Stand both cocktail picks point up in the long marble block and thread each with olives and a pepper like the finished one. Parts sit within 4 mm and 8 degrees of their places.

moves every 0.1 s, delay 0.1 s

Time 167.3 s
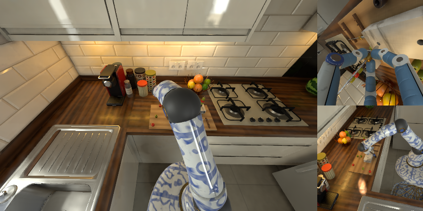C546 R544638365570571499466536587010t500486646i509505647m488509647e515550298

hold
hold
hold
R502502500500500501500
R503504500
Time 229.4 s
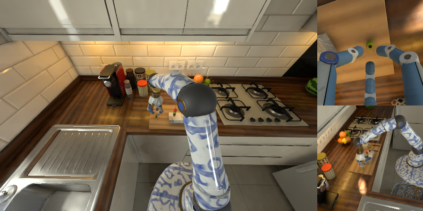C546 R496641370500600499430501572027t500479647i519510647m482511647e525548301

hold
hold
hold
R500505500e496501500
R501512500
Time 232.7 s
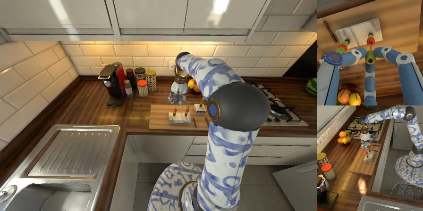C546 R528614366500600499430500572015t500485646i514507646m487507647e538538286

R500505501
R499510501
R499516501
R500520500
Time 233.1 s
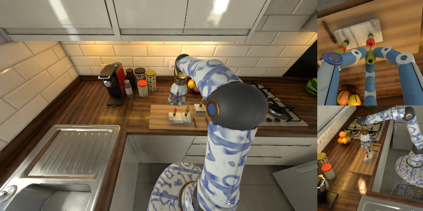C546 R528617367500600499430501572015t500485646i514507646m487508647e538539287

R500520500
R500518500i497498499m503498499
R500512500t500501500i499499500m501499500
Rt500499500i501500500m499500500
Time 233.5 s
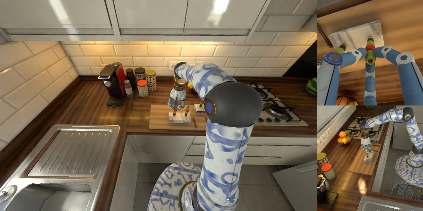C546 R528626367500600499430501572015t500485646i514507647m487508647e538540289

Rt500498500i501501500m499501500
R500500500t500498500i502501500m498501500
Rt500497500m498502500
Rt500497500i503502500m496502500
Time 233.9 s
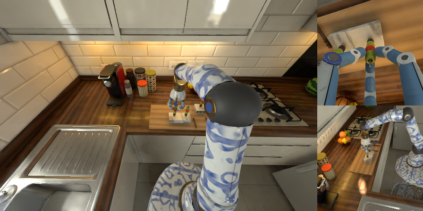C546 R528626367500600499430501572019t500482647i516508647m485508647e538540289

Rt500497500
hold
R500498500
R500493500
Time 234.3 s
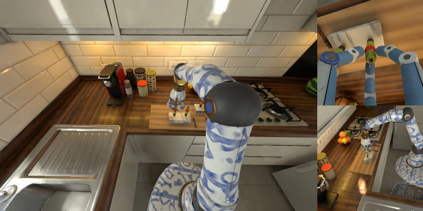C546 R528626367500600499430501572026t500479647i518510647m482510647e538540289

R500486498t500498500i501501500m498501500
R500477491t500493500i506504500m494504500
R500471481t500487500i511507500m489507500
R500476469t500484500i515509500m485508500
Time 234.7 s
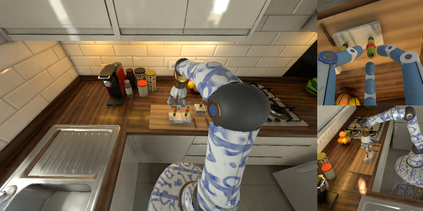C546 R528618364500600499430500572033t500475647i521512647m479512647e538538286

R499485463t500482500i516510500m484509500
R499491470t500485499i514508499m486508499
R499495481
R500498491t500495500
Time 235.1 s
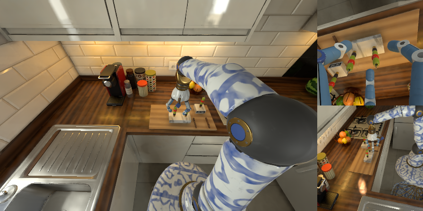C546 R527612350500600500430500572075t500454646i539523647m461523647e540534271

hold
Ri501501500
hold
hold
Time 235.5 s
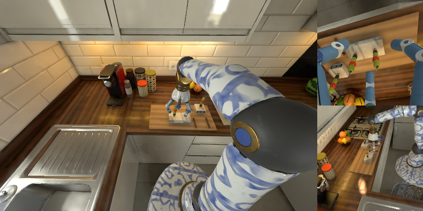C546 R527612349500600499430501572080t500452647i541524646m459524646e540533270

hold
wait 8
R500499500
hold
hold
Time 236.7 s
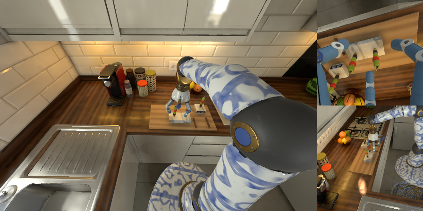C546 R527612349500600499430501572080t500452647i541524646m459524646e540533270

R500500500
done
